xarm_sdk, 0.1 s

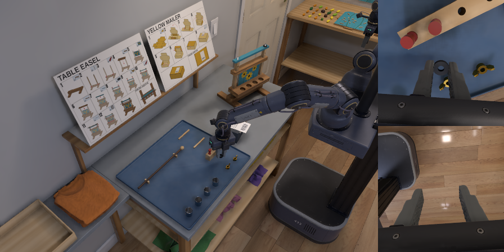R 126 -474 284, 0 -1 -100, 0 -100 1, 50. L 412 589 56, -1 0 -100, -52 -85 0, 20. Base. Camera -62 1449 1159, 45 -58 -69, -79 -61 0
right.set_servo_cartesian([125.9, -473.7, 283.9, 179.7, 0.1, -0.1])
right.set_gripper_position(384)
left.set_servo_cartesian([411.7, 589.4, 56.4, 179.8, 0.3, -31.2])
left.set_gripper_position(152)
base.move(0.0, 0.0, 0.0)

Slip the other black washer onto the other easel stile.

right.set_servo_cartesian([126.1, -473.7, 283.8, 179.7, 0.1, -0.1])
left.set_servo_cartesian([422.1, 553.3, 89.5, 178.8, 0.6, -34.3])
left.set_gripper_position(3)
base.move(0.0, -0.2, 0.0)
